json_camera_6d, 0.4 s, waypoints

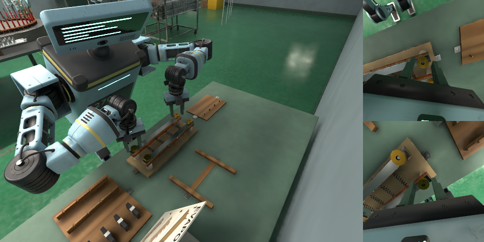R -197 107 796, 2 76 65, -90 29 -32, 41. L -22 -40 963, 2 76 65, 94 -23 24, 41. Base. Camera 674, -2 -76 -65
{"right": {"position": [-0.197, 0.107, 0.796], "rotation": [0.432, 0.581, -0.690, -0.902, 0.293, -0.318], "gripper": 0.041}, "left": {"position": [-0.022, -0.040, 0.963], "rotation": [-0.333, -0.608, 0.721, 0.943, -0.229, 0.243], "gripper": 0.041}, "base": [0.000, 0.000, 0.000]}

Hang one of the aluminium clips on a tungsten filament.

{"right": {"position": [-0.188, 0.135, 0.732], "rotation": [0.551, 0.535, -0.641, -0.835, 0.369, -0.409], "gripper": 0.038}, "left": {"position": [0.025, -0.100, 0.975], "rotation": [-0.430, -0.578, 0.694, 0.903, -0.291, 0.317], "gripper": 0.041}, "base": [0.000, 0.000, 0.000]}
